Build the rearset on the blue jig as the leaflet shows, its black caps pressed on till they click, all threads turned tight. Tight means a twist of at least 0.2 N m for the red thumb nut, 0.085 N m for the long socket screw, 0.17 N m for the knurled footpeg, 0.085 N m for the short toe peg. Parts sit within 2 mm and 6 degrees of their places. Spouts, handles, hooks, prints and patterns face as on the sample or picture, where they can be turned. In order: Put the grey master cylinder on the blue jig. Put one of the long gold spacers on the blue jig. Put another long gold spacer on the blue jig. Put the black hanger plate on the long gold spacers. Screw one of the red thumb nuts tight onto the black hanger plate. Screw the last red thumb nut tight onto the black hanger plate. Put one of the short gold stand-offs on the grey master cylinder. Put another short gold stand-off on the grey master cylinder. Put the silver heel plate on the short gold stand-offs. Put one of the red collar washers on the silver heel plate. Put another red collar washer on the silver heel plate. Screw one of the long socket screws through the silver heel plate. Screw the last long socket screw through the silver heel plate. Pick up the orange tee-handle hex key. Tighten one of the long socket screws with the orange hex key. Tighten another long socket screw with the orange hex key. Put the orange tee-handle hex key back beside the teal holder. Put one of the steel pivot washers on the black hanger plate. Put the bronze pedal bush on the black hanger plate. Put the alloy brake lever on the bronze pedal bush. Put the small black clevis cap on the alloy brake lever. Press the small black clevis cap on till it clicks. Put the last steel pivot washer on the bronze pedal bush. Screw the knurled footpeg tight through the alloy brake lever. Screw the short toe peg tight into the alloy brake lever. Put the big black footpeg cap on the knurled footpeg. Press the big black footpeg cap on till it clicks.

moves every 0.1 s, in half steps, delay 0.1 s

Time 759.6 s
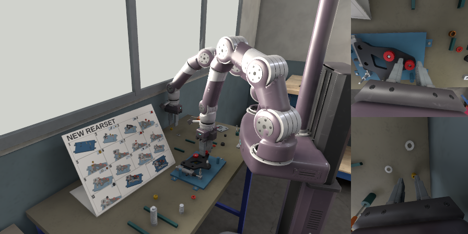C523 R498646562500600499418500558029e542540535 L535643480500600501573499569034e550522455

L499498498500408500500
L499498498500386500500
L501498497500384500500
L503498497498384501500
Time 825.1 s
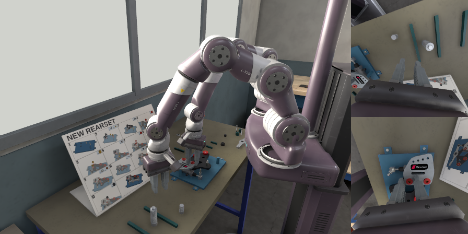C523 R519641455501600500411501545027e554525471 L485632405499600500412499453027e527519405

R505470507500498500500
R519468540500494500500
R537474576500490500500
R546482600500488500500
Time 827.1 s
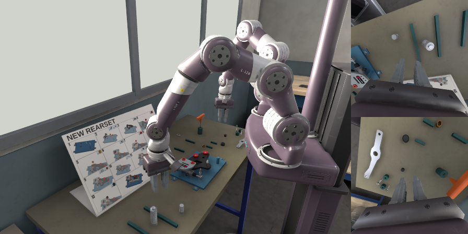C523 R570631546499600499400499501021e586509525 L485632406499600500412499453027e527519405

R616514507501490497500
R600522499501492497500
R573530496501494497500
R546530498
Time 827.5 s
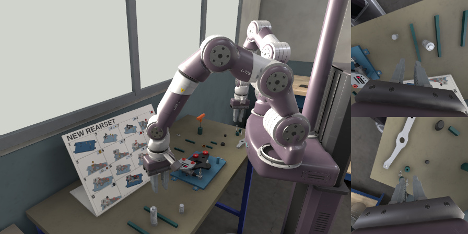C523 R593635550499600499400499494021e599511530 L485632406499600500412499453027e527519405

R521524499501498497500
R508514499
hold
hold
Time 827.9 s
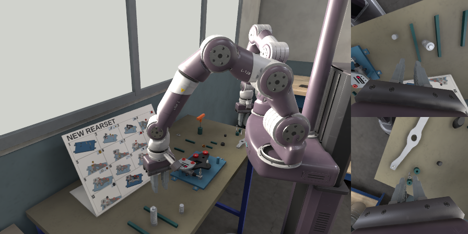C523 R599640550500600499400500492021e601514534 L485632406499600500412499453027e527519405

hold
R502508499
R500518500
R500524500
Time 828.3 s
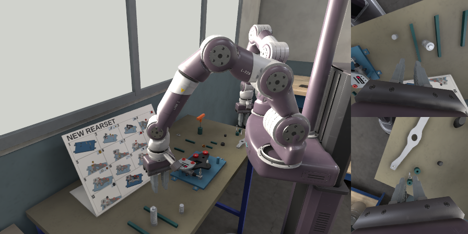C523 R599641550500600499400500492021e601515535 L485632406499600500412499453027e527519405

R502526499e497526510 Le498500501
R502520499e500520500 Le496500501
R501510497e499512498
Re498504501
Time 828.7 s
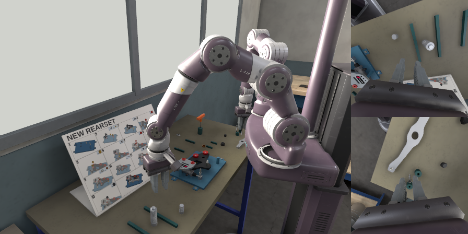C523 R599646550500600499400500492021e601520537 L485632406499600500412499453027e527519405

hold
hold
R502500499500500500479
hold
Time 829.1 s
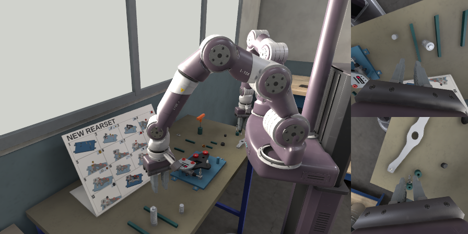C523 R599647550500600499400500492021e601520537 L485632406499600500412499453027e527519405

hold
hold
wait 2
R502482499
R497464497500494500500
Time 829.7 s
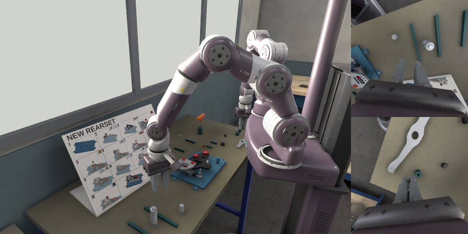C523 R599647550500600499400500492009e601520537 L485632406499600500412499453027e527519405

R468454489500466500500
R436452477500436500500
R411456469500412500500
R399464464498396501500
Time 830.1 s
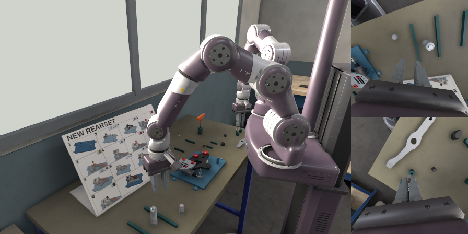C523 R592638548501600500405501468009e597513529 L485632406499600500412499453027e527519405

R396472462497392503500
R394474463497390503500
R396476462497390503500
R396476458497388503500
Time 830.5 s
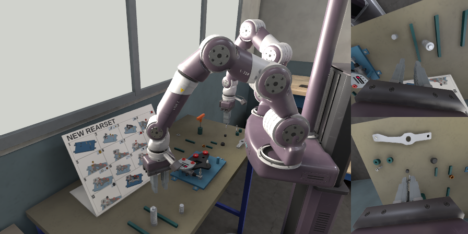C523 R570631540501600500455501411009e586509520 L485632406499600500412499453027e527519405

R402478451496390501500
R407480447499390503500
R414484443499390503500
R420486436499390503500
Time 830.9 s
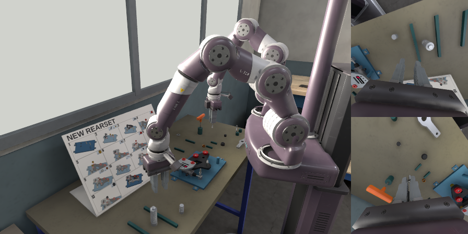C523 R549627530501600500536500407009e578508512 L485632406499600500412499453027e527519405

R426488430496390501500
R432492423496390501500
R438496416498390501500
R445498412498392501500
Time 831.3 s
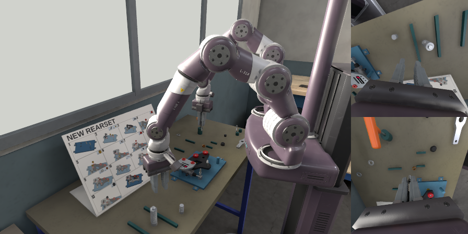C523 R533624515501600500593499463009e570509505 L485632406499600500412499453027e527519405

R451500405496390501500
R454502400496388501500
R459504398496390501500
R462506395496390501500
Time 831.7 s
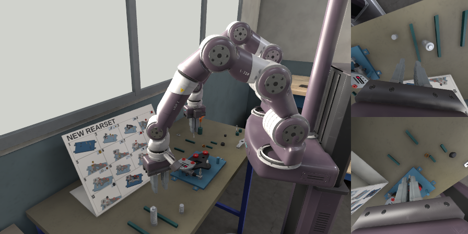C523 R522624495501600500591499542009e564511495 L485632406499600500412499453027e527519405

R462508395497392503500
R464508400497398503500
R469510413496412501500
R476512432496430501500
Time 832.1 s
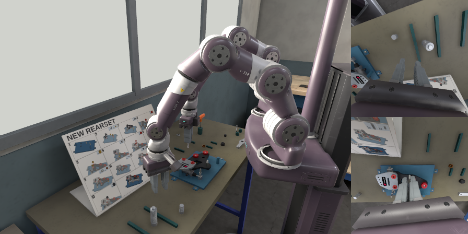C523 R514626473501600500534499594009e558516484 L485632405499600500412499453027e527519405

R485514454494452502500
R492512473494472502500
R498508488496486501500
hold
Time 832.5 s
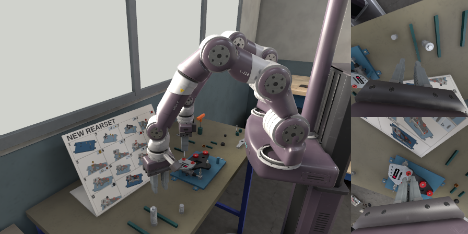C523 R510629462500600498496502600009e555520478 L485632405499600500412499453027e527519405

hold
hold
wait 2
R501502502
R501504502
